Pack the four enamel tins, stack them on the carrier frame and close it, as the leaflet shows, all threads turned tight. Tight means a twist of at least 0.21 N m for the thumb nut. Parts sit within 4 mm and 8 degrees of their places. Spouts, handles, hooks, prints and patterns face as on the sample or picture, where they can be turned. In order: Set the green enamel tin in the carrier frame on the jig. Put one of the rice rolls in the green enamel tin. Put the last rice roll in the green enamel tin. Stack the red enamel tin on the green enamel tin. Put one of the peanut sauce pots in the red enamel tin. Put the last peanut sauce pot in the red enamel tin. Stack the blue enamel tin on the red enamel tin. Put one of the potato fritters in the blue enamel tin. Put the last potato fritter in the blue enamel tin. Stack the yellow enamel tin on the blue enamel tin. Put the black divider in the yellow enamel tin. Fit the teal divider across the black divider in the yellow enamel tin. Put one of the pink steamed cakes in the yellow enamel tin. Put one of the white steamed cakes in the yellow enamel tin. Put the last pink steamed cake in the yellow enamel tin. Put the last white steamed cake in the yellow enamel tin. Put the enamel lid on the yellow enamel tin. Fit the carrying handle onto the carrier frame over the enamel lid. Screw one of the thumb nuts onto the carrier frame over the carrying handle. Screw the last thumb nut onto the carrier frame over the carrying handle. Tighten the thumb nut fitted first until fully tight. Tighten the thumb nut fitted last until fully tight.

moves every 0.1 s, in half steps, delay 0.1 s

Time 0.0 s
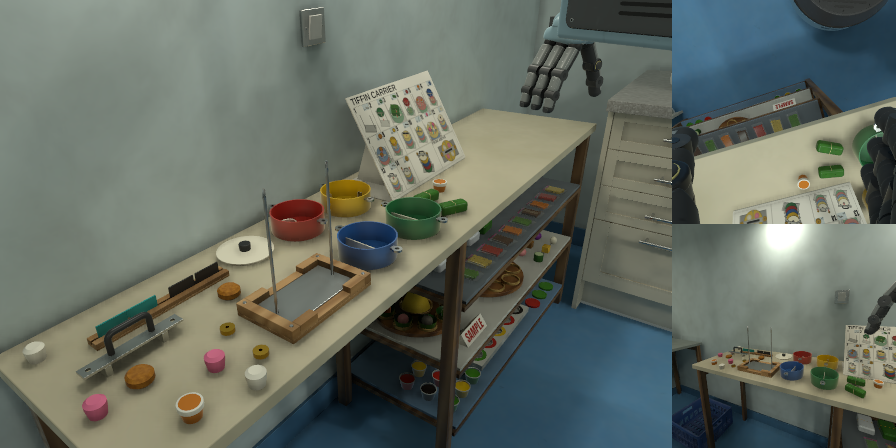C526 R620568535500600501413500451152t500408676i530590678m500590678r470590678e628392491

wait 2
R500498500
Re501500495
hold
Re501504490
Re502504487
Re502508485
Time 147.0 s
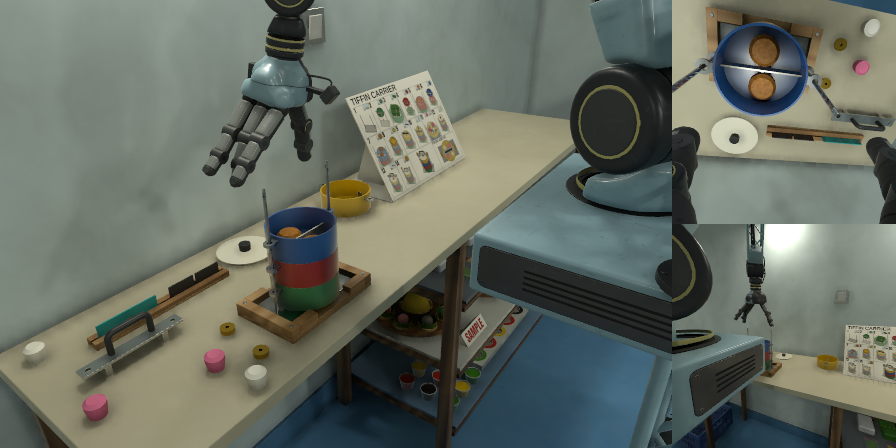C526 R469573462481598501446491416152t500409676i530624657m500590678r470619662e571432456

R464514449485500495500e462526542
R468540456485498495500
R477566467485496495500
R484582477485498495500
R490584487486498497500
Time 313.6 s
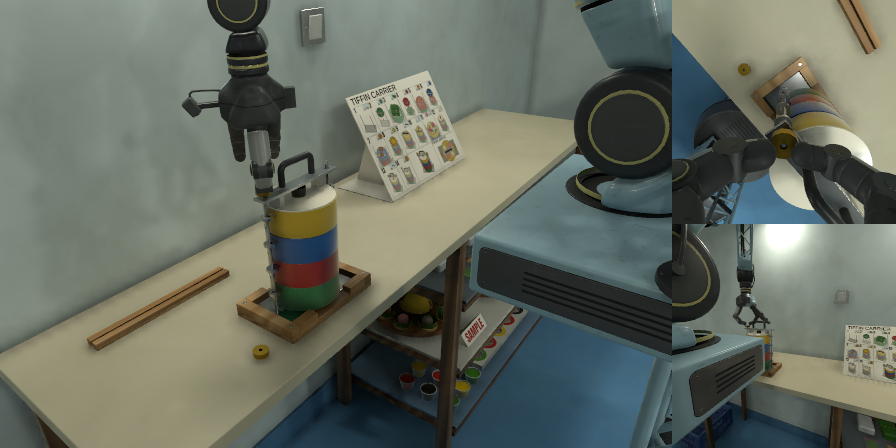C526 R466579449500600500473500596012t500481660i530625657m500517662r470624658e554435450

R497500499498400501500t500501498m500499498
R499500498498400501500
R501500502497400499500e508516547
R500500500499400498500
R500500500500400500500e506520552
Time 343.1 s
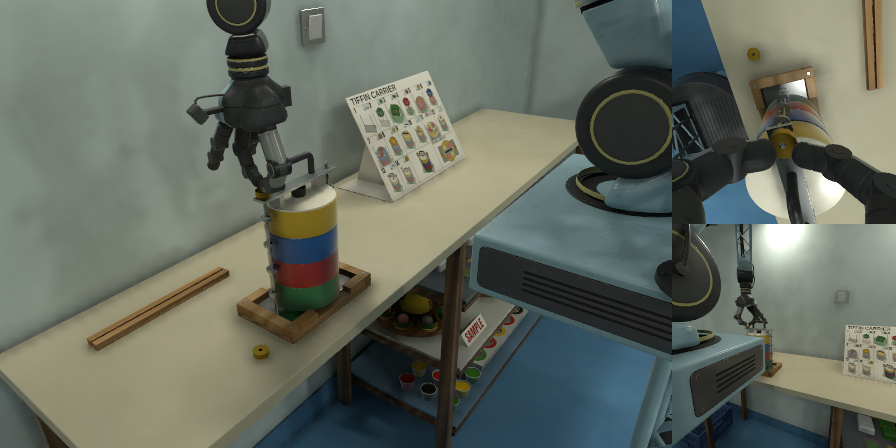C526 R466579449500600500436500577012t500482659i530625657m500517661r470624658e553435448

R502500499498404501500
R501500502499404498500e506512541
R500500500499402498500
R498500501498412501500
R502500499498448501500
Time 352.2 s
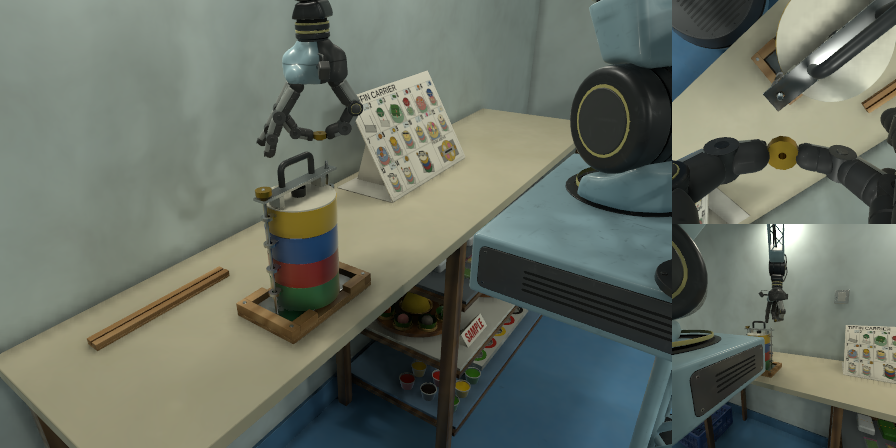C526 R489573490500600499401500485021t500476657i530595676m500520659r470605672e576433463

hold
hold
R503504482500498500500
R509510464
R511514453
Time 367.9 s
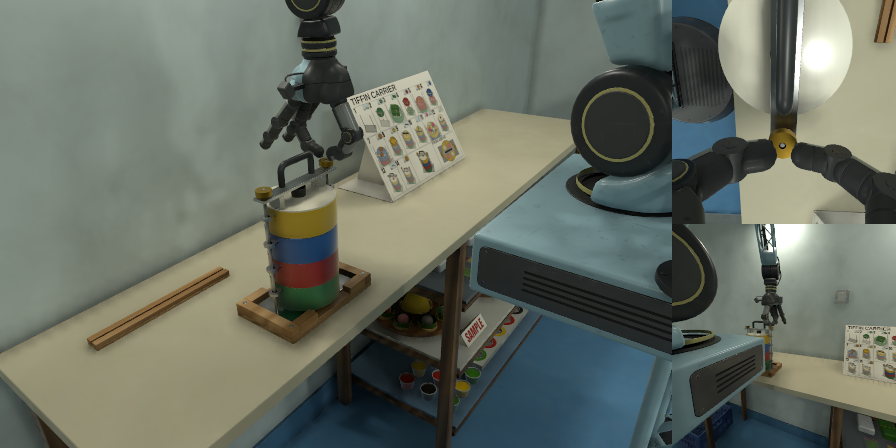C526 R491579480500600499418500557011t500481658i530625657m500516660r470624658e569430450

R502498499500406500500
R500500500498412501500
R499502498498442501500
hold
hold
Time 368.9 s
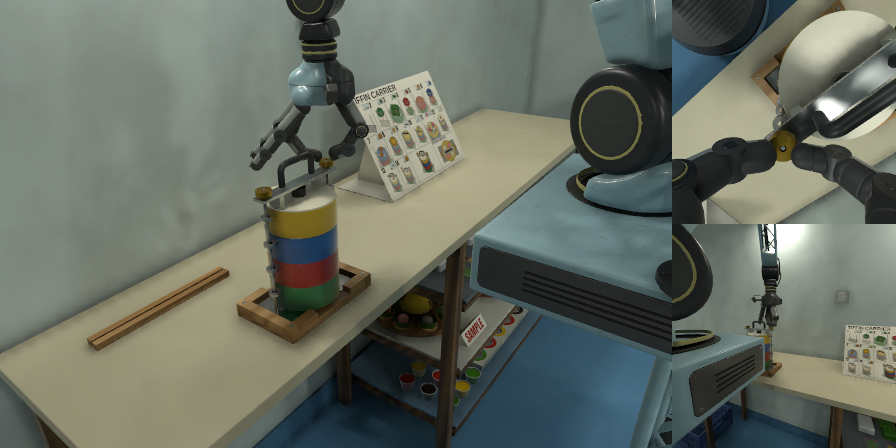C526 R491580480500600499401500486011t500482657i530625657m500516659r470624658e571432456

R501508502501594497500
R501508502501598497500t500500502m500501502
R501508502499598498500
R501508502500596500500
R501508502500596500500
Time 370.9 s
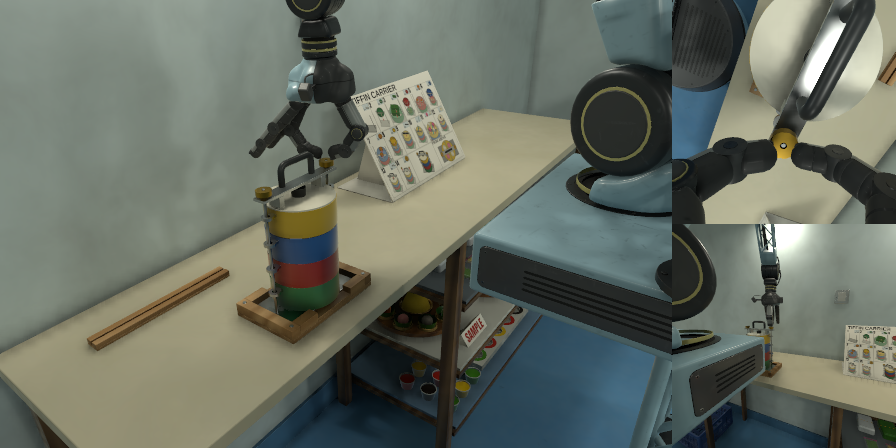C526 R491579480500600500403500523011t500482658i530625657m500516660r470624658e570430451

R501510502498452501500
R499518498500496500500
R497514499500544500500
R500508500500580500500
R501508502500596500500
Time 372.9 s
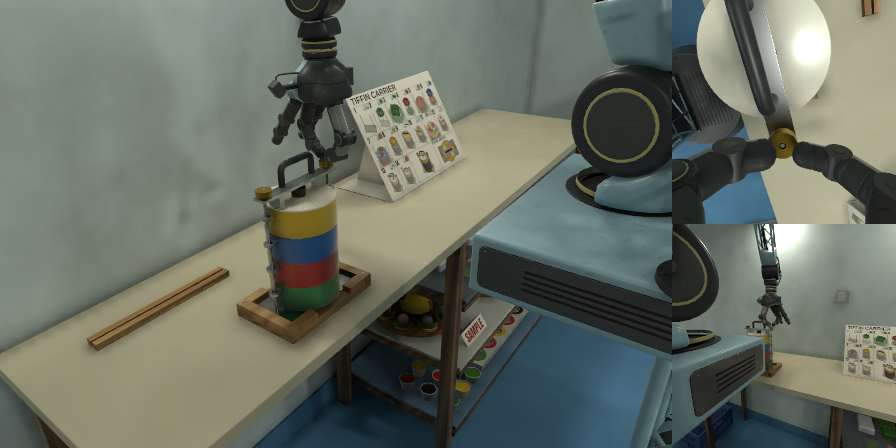C526 R491579480500600499437500577012t500481659i530625657m500517661r470624658e568430448

R499500498500406500500
R500500500500408500500
R500500500498408501500
R502502499498422501500
R499512498500456500500
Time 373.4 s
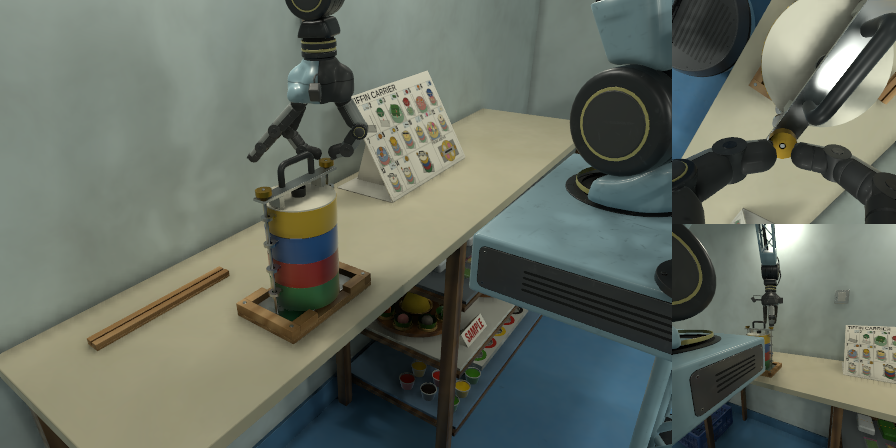C526 R491579480500600500400500505011t500482658i530625657m500516660r470624658e570431452

R500518500500500500500
R500512500500548500500
R501510502500582500500t500500501m500501501
R501508502499596498500e488500488
R501508502499598498500m500501502e489500490
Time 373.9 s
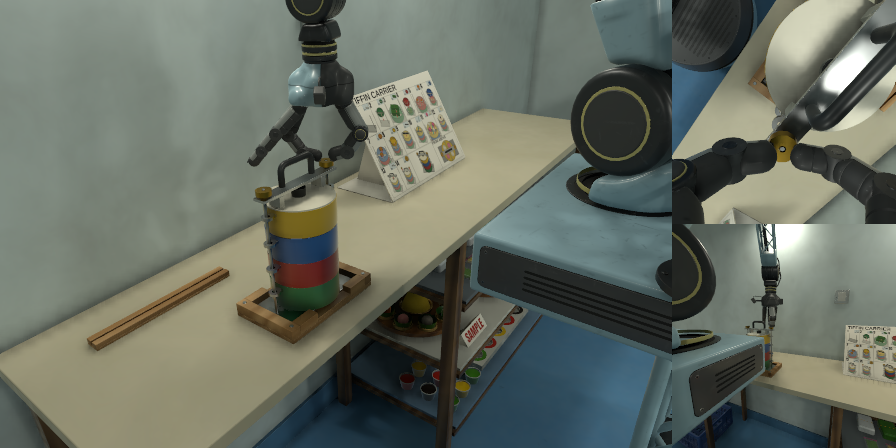C526 R491580480499600500401499515010t500482657i530625657m500515659r470624658e569431452

R501508502499596498500t500500502e488500488
R501508502502596499500e486500485
R501508502502596499500
R503508501500596500500t500500503m500502503
R503508501500596500500
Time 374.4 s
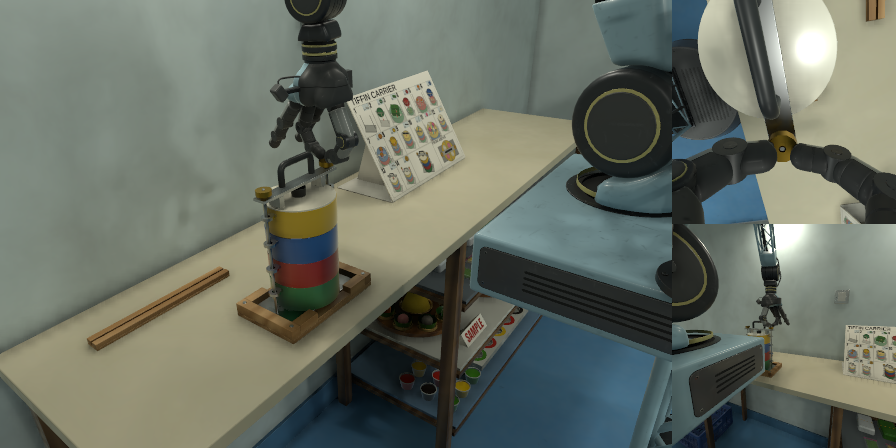C526 R491580480500600500445500584010t500482657i530625657m500515659r470624658e566430448

R501504502499578498500t500499503m500502503
R501496502499544498500m500502503
R501492502500498500500
R500494500501452502500
R499496498500420500500t500500499m500500499
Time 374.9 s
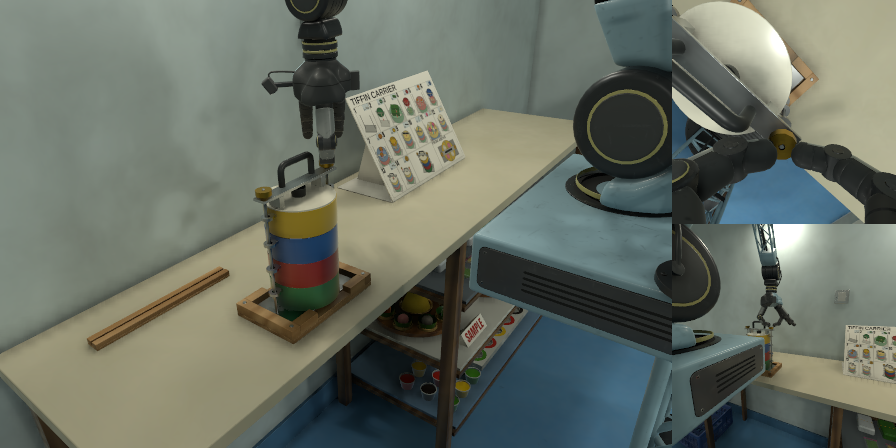C526 R492579480500600499491501600012t500482659i530625657m500517662r470624658e566430444

R498500501500408500500m500499498
R498500501500406500500t500500498
R499500498498408501500
R499500498498408501500
R500500500499408503500
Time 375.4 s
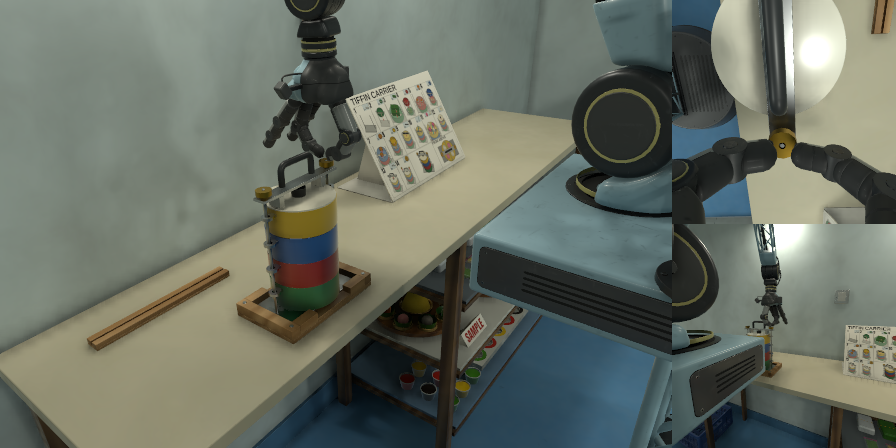C526 R491579480500600500423500564011t500482658i530625657m500516660r470624658e567430448

R502500499501408502500e515502521
R501500497501408502500
R500500500500424500500
R500500500500458500500
hold
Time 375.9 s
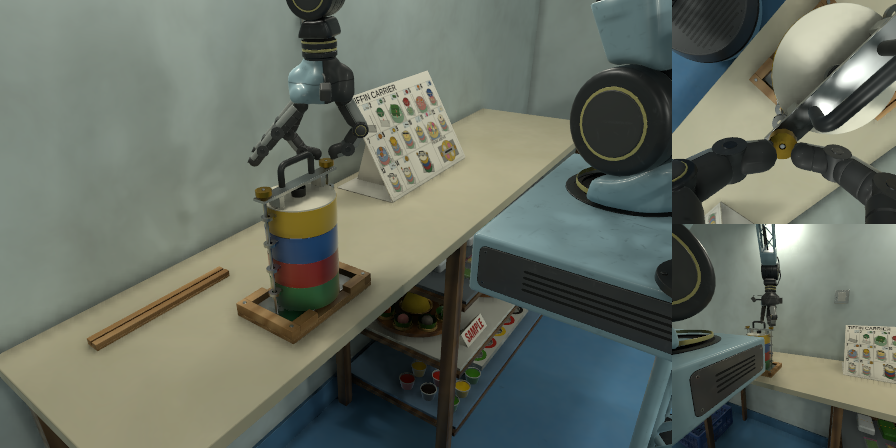C526 R491579480500600500400500490011t500482658i530625657m500516660r470624658e570431452

hold
R500500500
R500504500
R500512500
R500516500499518498500
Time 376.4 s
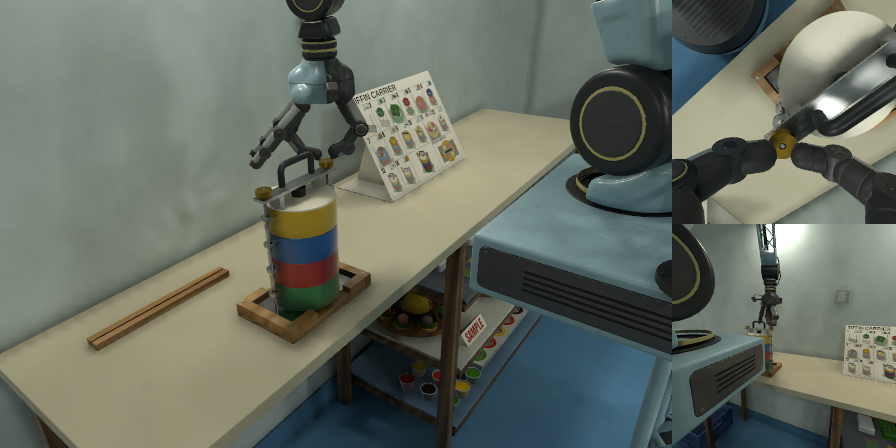C526 R491579480500600500401500485011t500482658i530625657m500516660r470624658e571431453

R500512500499554498500
R500508500500584500500t500500501
R501508502500596500500
R501508502500596500500t500500502m500501502
R501508502499594498500
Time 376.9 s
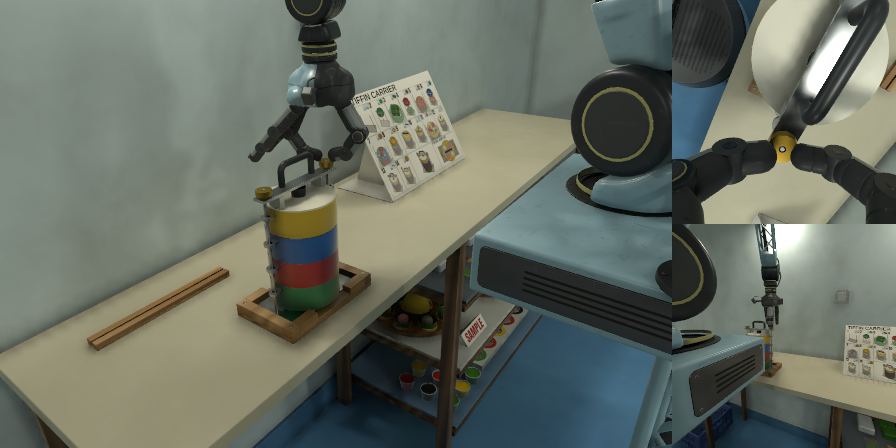C526 R491580480499600500406500534010t500482657i530625657m500516659r470624658e568431450

R501508502499594498500m500501503
R501508502502594499500
R501508502502594499500t500499503
R503508501500594500500m500502503
R503504501500576500500
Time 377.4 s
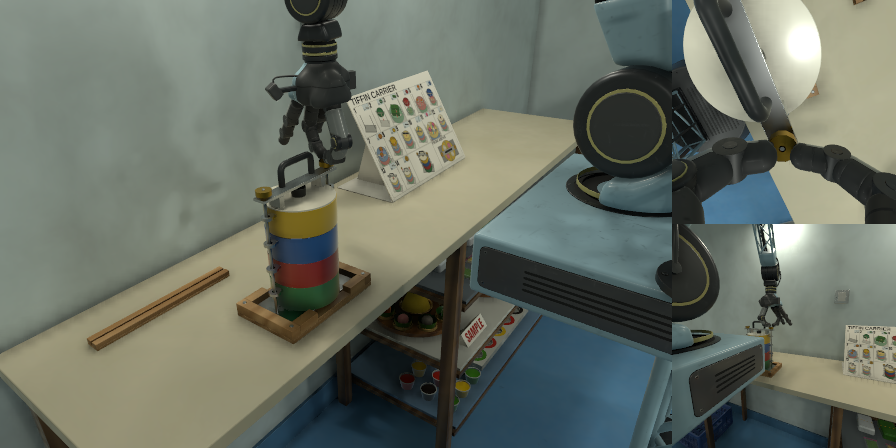C526 R491580480500600500462500592010t500482657i530625657m500515659r470624658e565430445

R500496500500540500500m500502503
R500492500500492500500
R500494500500446500500m500502502
R500496500500416500500t500500499m500500499
R497500499500408500500e511502522
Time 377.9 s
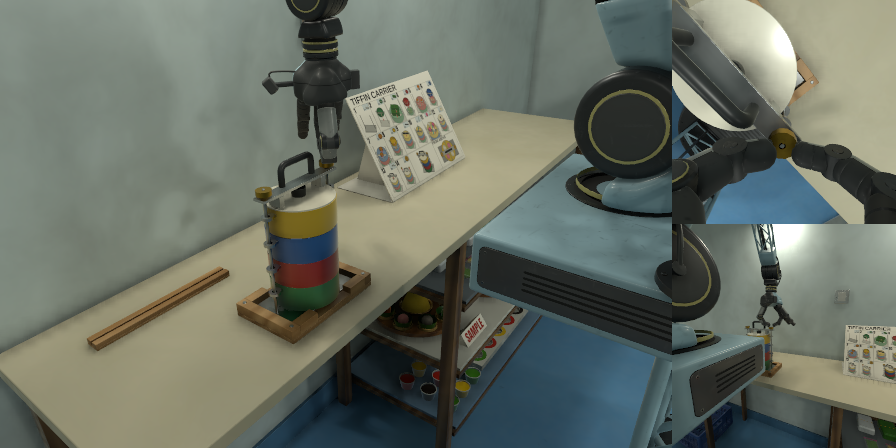C526 R492579480499600500478500598012t500481660i530625657m500517662r470624658e566430444

R498500501500408500500m500499498
R500500500498408501500t500500499
R499500498498406501500
R499500498500406500500
R500500500501408502500
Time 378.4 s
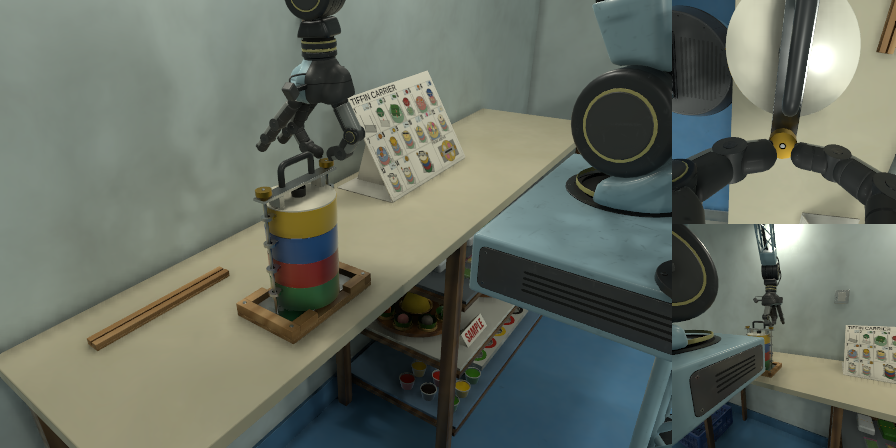C526 R491579480500600499413500550011t500482658i530625657m500516660r470624658e568430448

R501500497499408503500
R502504499498428501500
R500514500500462500500
R500516500500510500500
R500510500499558498500
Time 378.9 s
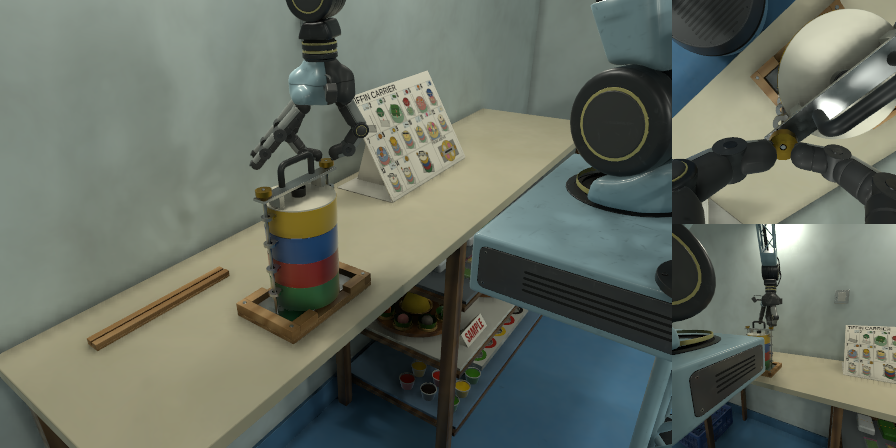C526 R491580480499600500401499485011t500482658i530625657m500516660r470624658e570431452

R500510500499588498500
R500508500499598498500
R502508499502596499500t500500502m500501502
R503508501502596499500
R503508501500596500500
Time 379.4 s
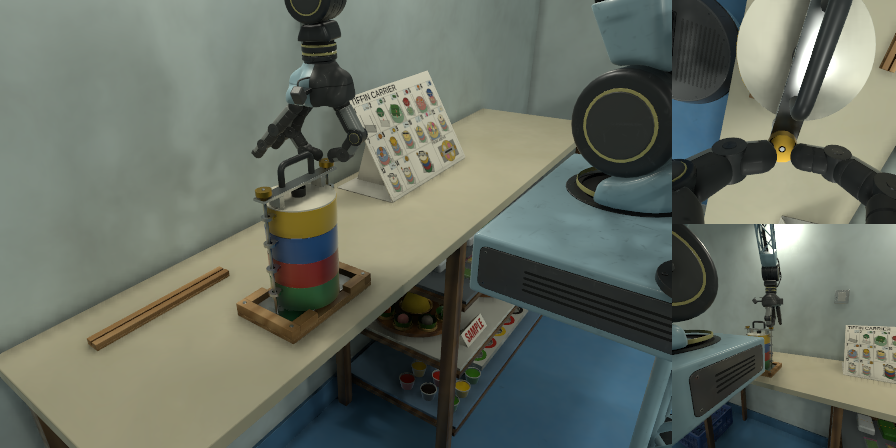C526 R491580480500600500413500550010t500482657i530625657m500516659r470624658e567430448

R501508502499596498500m500501503
R501508502499596498500t500499503
R501508502502594499500e489500493
R503504501502572499500e496500493
R500496500500536500500m500502503
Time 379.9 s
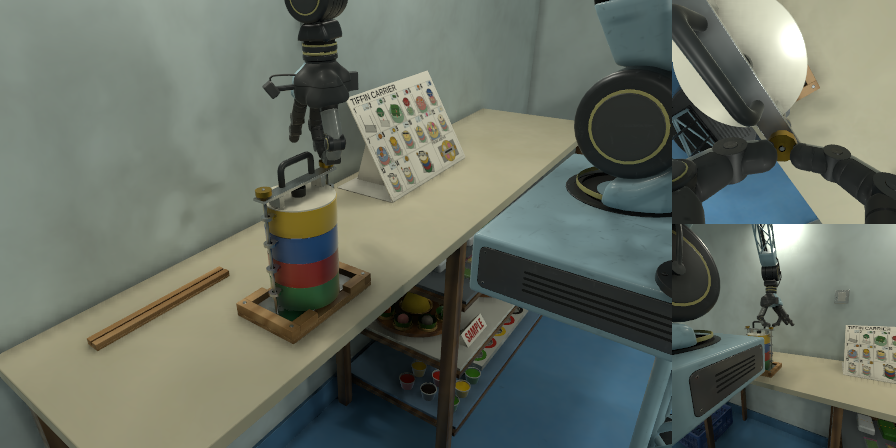C526 R492580480500600500479500598010t500482657i530625657m500515659r470624658e564430444

R500492500500488500500
R500494500500444500500
R500498500500416500500t500500499m500500499
R498500501498408501500m500499498
R500498500498406501500
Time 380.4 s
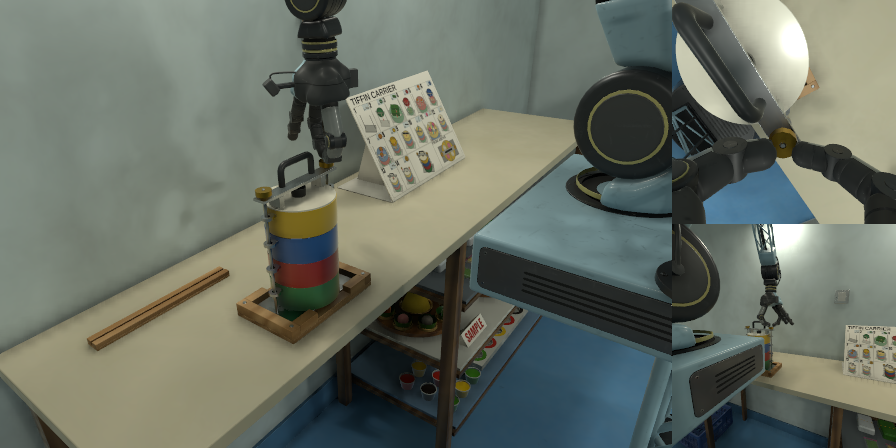C526 R491579480500600500461500592012t500481660i530625657m500517662r470624658e566430444

R499498498498408501500t500500499
R499500498501408502500
R499502498501408502500
R501500497500408500500
R502500499498408501500
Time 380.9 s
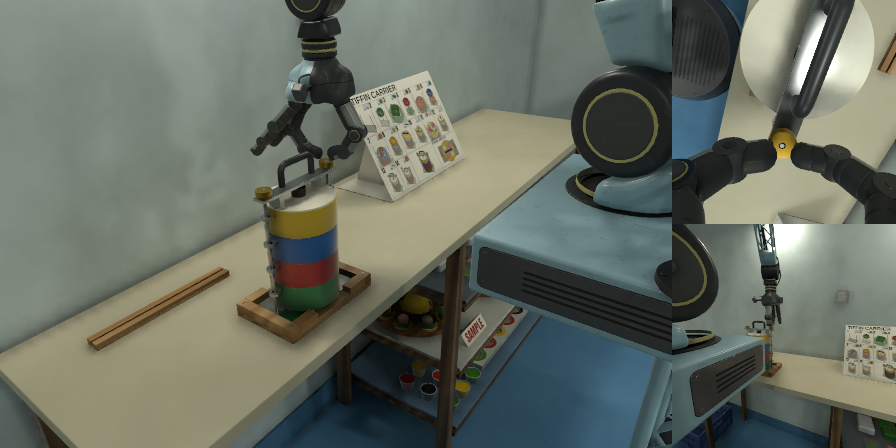C526 R491579480499600500406499533011t500482658i530625657m500516660r470624658e568430448

R500506500498430501500
R500516500500466500500
R500516500500516500500
R500510500500560500500
R501510502499586498500m500501501e487502494
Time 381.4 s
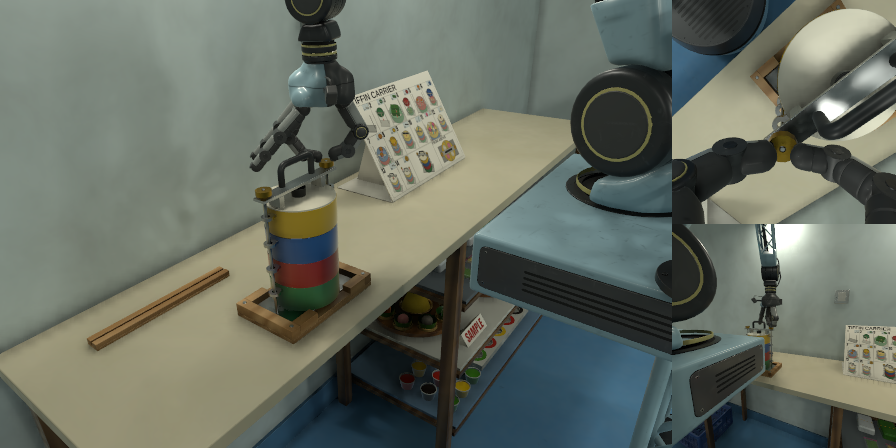C526 R491580480499600500401499490010t500482657i530625657m500515659r470624658e568431451

R501508502499594498500e487500494
R501508502499596498500m500501502e487500489
R501508502502596499500t500500502e487500487
R501508502502596499500
R501508502500596500500t500499503m500502503
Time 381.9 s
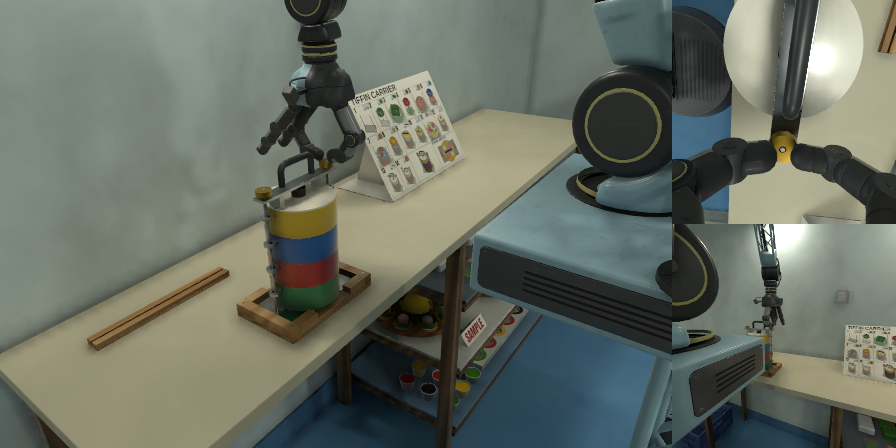C526 R491581480500600500423500564010t500482657i530625657m500515659r470624658e566430447

R501508502500596500500
R501508502499594498500m500502503
R501504502499572498500m500502503
R501494502500536500500
R501492502502488499500m500503503
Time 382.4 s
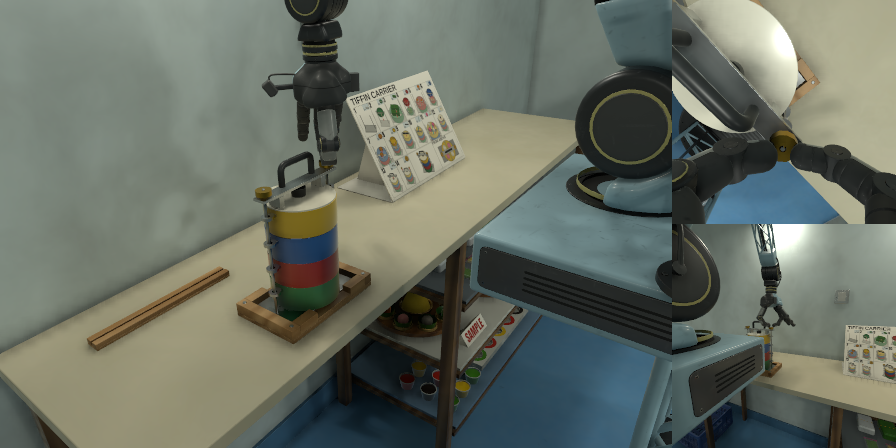C526 R491580480500600499490501600010t500482658i530625657m500515660r470624658e564430444

R500494500500444500500
R497498499500416500500t500500499m500500499
R500500500499408503500m500499498
R499500498499406503500
R500498500500408500500
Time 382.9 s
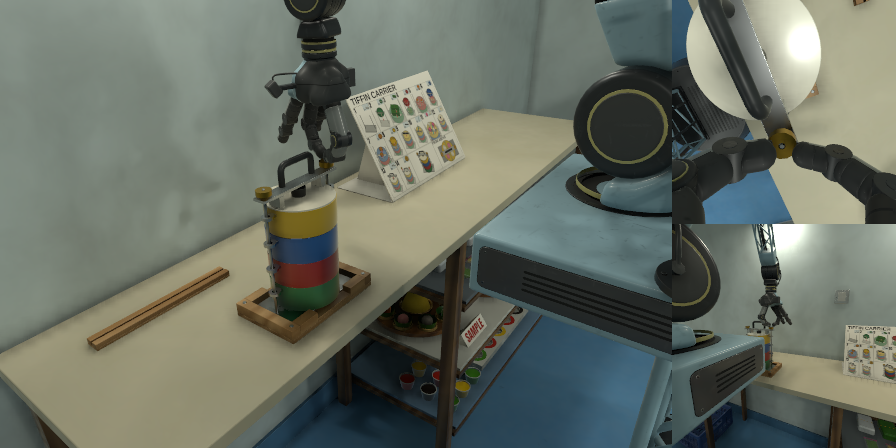C526 R491579480500600500446500584012t500481659i530625657m500517661r470624658e566430445

R499500498500408500500
R499500498500408500500
R502500499498406501500
R500500500498408501500
R500500500500432500500
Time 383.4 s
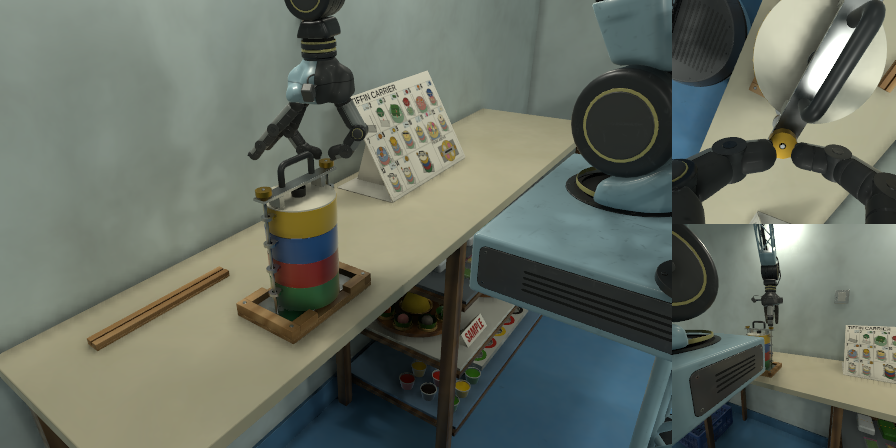C526 R491579480500600500401500516012t500481658i530625657m500516660r470624658e568430448

R500500500500466500500
hold
R500500500
hold
R500506500
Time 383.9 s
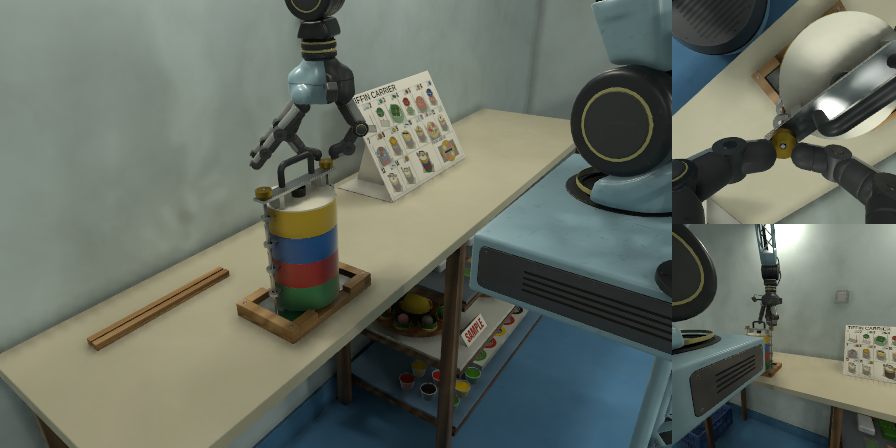C526 R491579480500600500401500485012t500481658i530625657m500516660r470624658e569430450

R500514500
R500516500500524500500
R500510500500560500500
R500510500500586500500t500500501e491502494
R501508502500594500500
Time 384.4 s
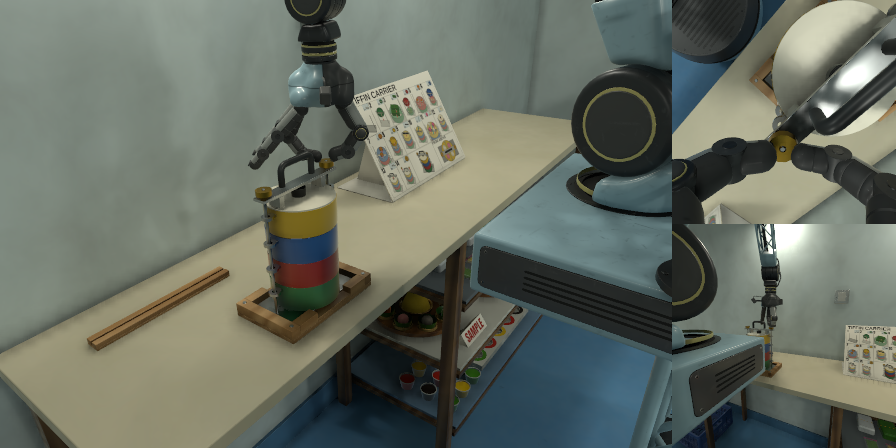C526 R491580480500600500400500503011t500482657i530625657m500516659r470624658e567431450

R501508502500594500500m500500502
R501508502501594497500
R500508500499594498500t500500502
R500508500500594500500
R502508499500594500500
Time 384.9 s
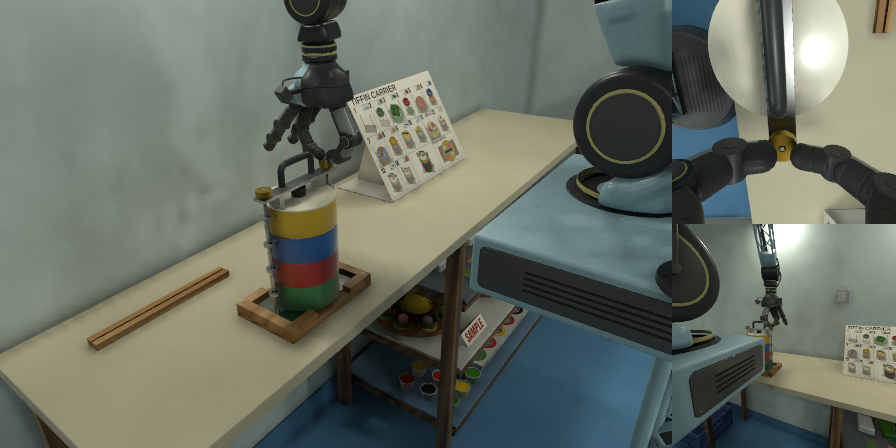C526 R491580480500600500435500576010t500482657i530625657m500515659r470624658e565430446

R502508499501594497500m500502503
R500504500501572497500
R500494500500536500500t500499502
R500492500500486500500t500499502
R501494502500442500500t500499500
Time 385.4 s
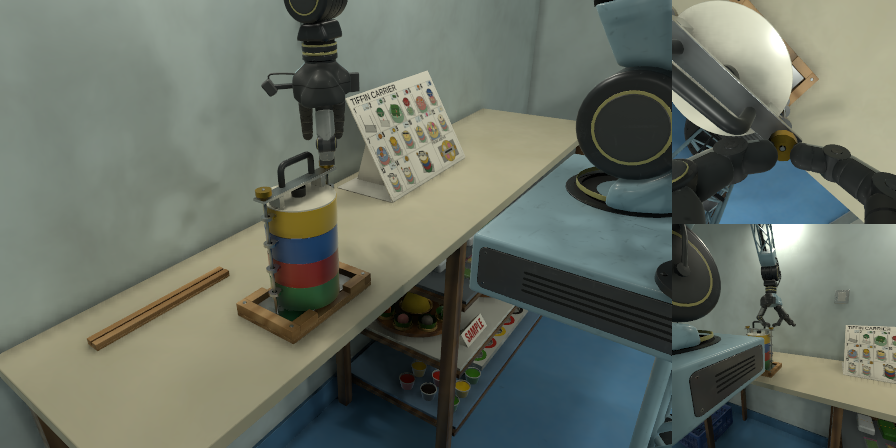C526 R491580480500600500495500600010t500482658i530625657m500516661r470624658e564430442

R498498501500416500500t500500499m500500499
R498500501498408501500
R499500498498406501500m500499498
R499500498499406503500
R501500497501408502500
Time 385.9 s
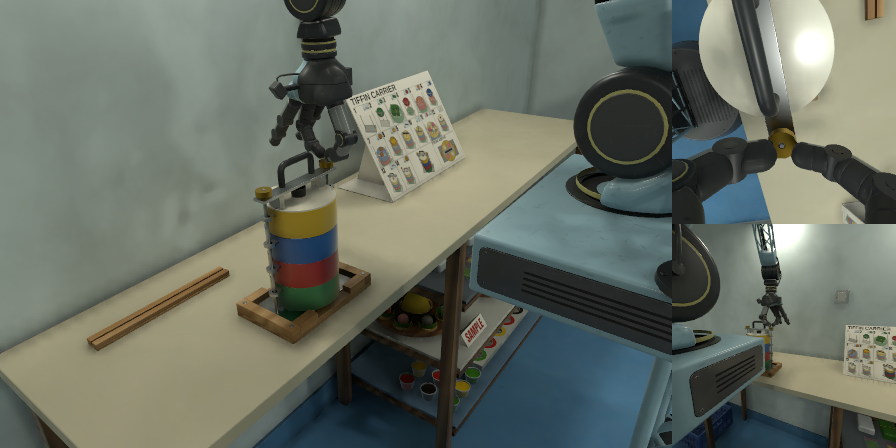C526 R491579480500600499433500574011t500482658i530625657m500516661r470624658e566430445

R502500499500408500500
R499500498500408500500e512502523
R500500500498408501500
R502506499498430501500
R502514499500466500500
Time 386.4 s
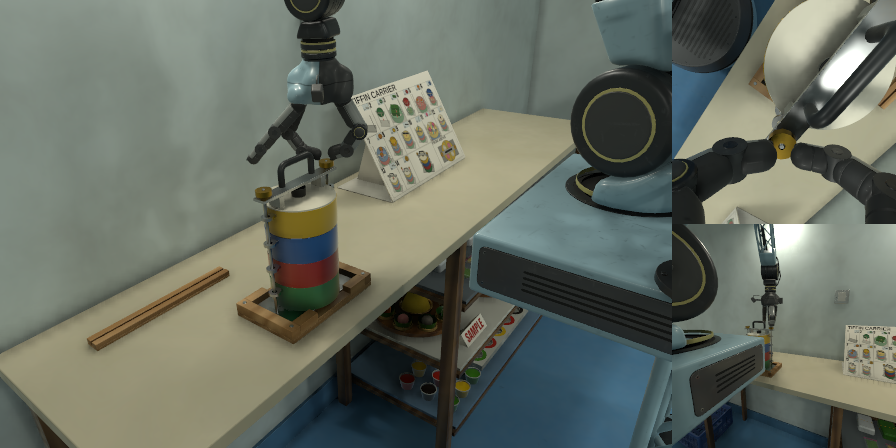C526 R491579480500600500400500500011t500482658i530625657m500516660r470624658e568430449

R497516499500516500500
R498510501500560500500
R499508503500586500500
R501508502500594500500m500501502
R501508502499596498500t500500502
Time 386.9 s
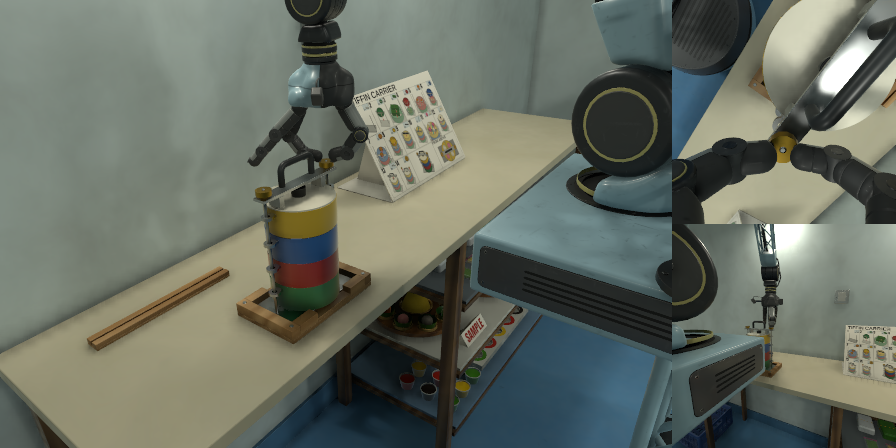C526 R491581480500600500402500519010t500482657i530625657m500515659r470624658e567430449

R501508502499596498500
R501508502501596497500m500502503
R501508502502596499500t500499503
R502508503502596499500
R502508503500594500500m500502503
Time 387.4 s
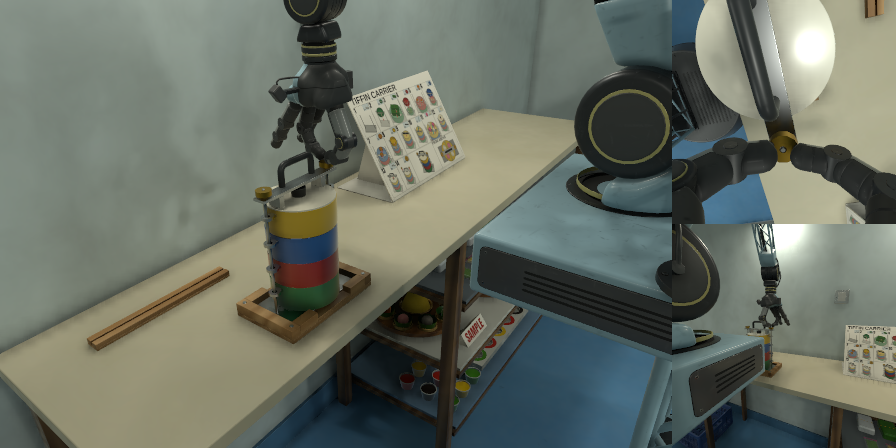C526 R491581480500600500448500586010t500482657i530625657m500515659r470624658e564430444

R501504502500572500500
R501494502500536500500m500503503
R501492502500488500500m500503503
R500494500500444500500
R500498500500416500500t500500499m500499499
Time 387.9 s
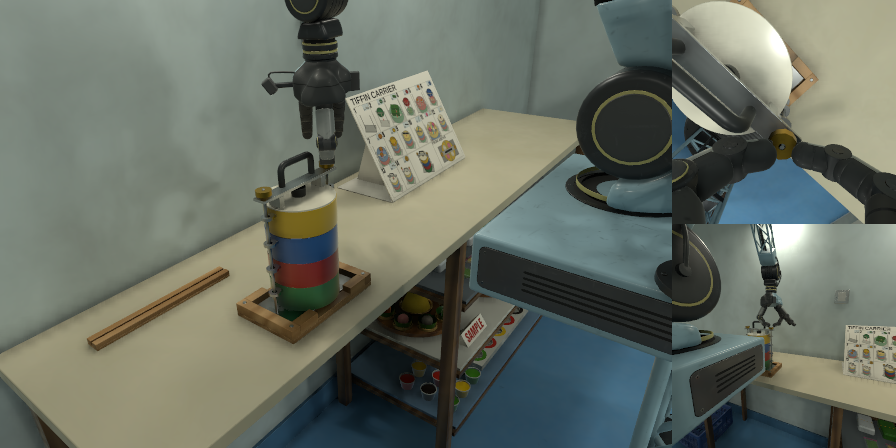C526 R492580480499600499489500599013t500481659i530625657m500517662r470624658e564430442

R498500501500408500500m500499498
R500500500500406500500
R499498498498408501500m500499499
R499500498498408501500
R500500500498408501500
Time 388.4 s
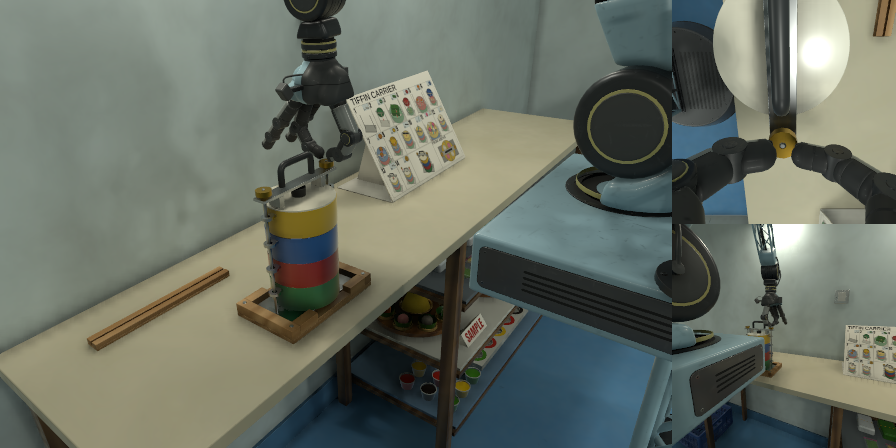C526 R491579480500600500421500562012t500481658i530625657m500516661r470624658e566430445

R499500498498408501500e512502520
R501500497499408503500
R502506499501430502500
R502516499500466500500
R500516500500516500500
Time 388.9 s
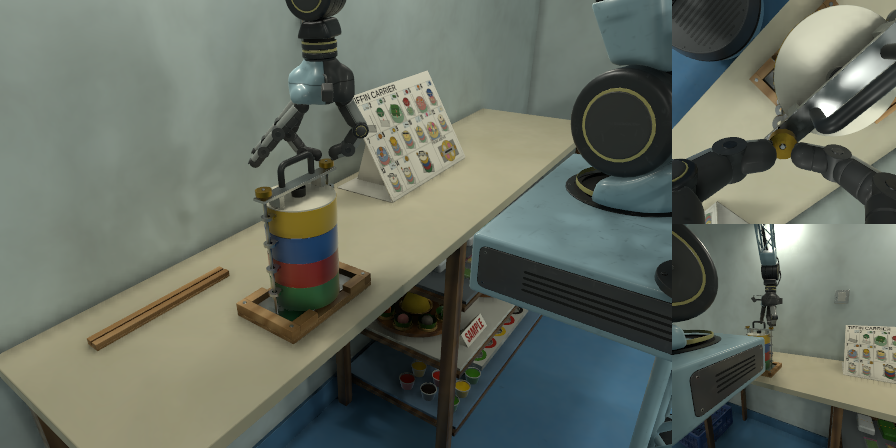C526 R491580480499600500401499489011t500481658i530625657m500516660r470624658e568430449

R499510503500560500500
R499510503499586498500t500500501
R499510503499594498500
R501508502500596500500
R501508502502596499500m500501502
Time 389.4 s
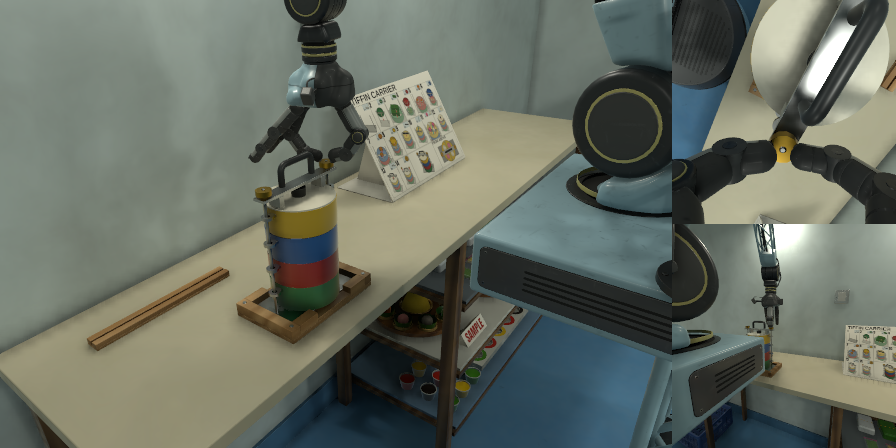C526 R491581480500600499406500535010t500482657i530625657m500515659r470624658e566430447

R501508502501596497500t500500502
R501508502499596498500m500502502
R501508502500596500500m500502503
R501508502502596499500
R501502502502572499500t500500502
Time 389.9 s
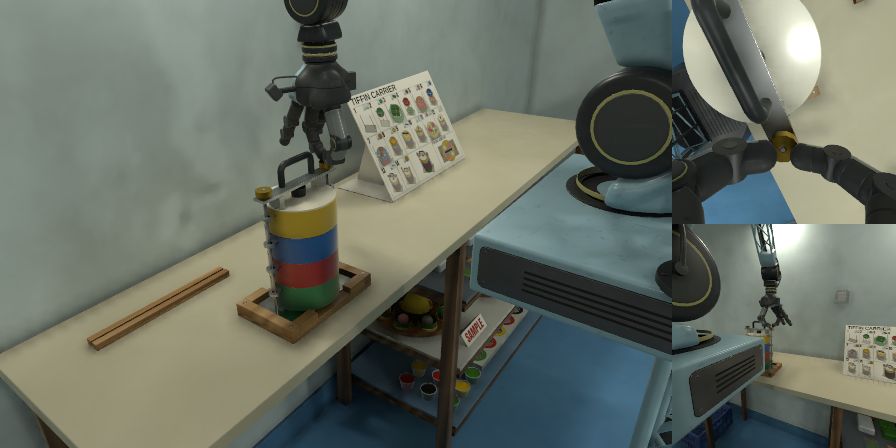C526 R491581480500600499456501590010t500482657i530625657m500515659r470624658e563430443

R501494502500536500500
R501492502500488500500t500499502m500503503
R500494500500444500500m500502501
R499498498500416500500t500500499m500500499
R500498500498408501500m500499498
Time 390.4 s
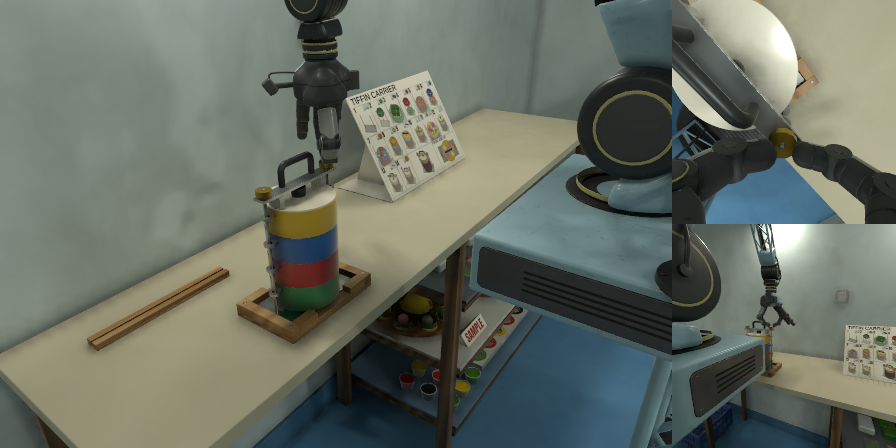C526 R492579480500600500477500597013t500481659i530625657m500517662r470624658e564430441

R500500500498406501500e512502520
R498500501498406501500
R500500500500408500500
R499500498501408502500
R501500497499408503500
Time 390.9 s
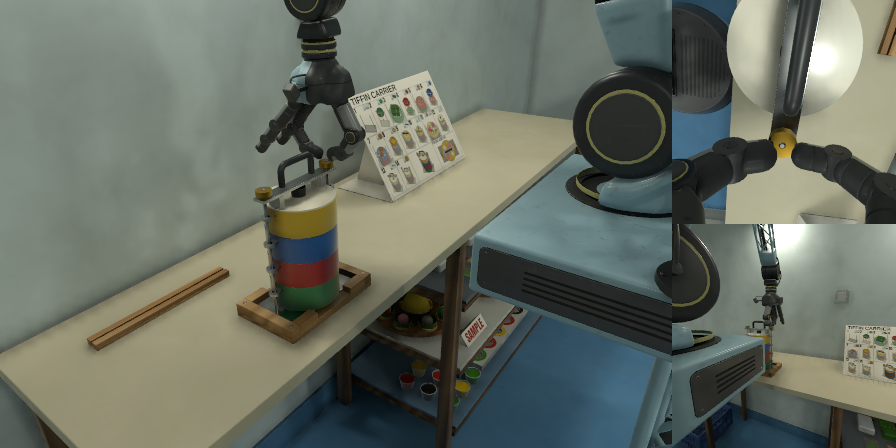C526 R491579480500600500412500548011t500482658i530625657m500516660r470624658e566430445

R502500499498408501500
R500500500500430500500
R499500498500466500500
hold
hold
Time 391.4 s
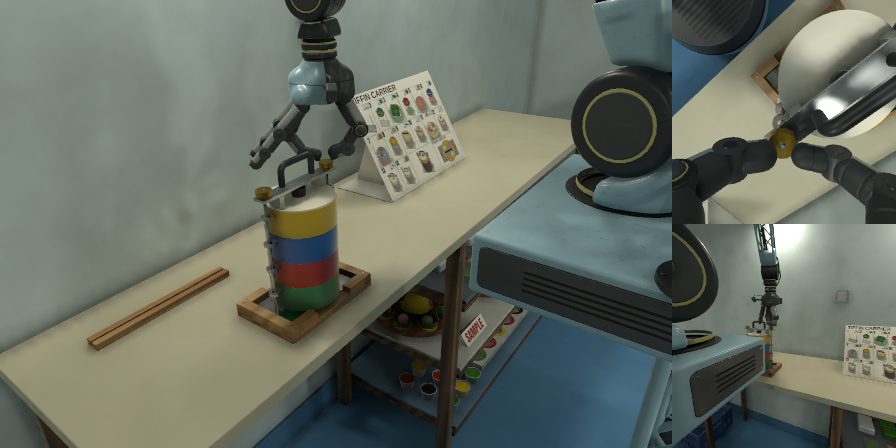C526 R491579480500600500401500485011t500482658i530625657m500516660r470624658e568430448

R501502502
R500510500
R500516500500506500500
R500514500500536500500
R500508500500572500500m500500501
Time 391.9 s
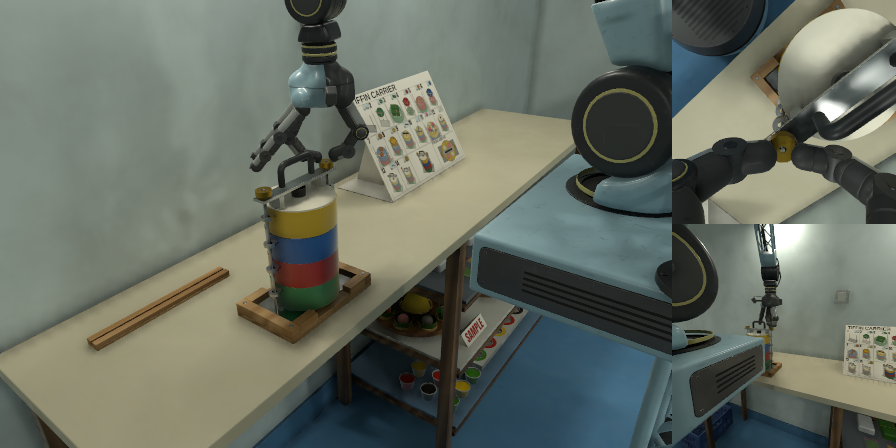C526 R491581480500600500401500489011t500482657i530625657m500516659r470624658e567431449

R499508503499590498500
R499508503499594498500
R501508502502594499500m500500502
R501508502502596499500t500499502
R501508502500596500500
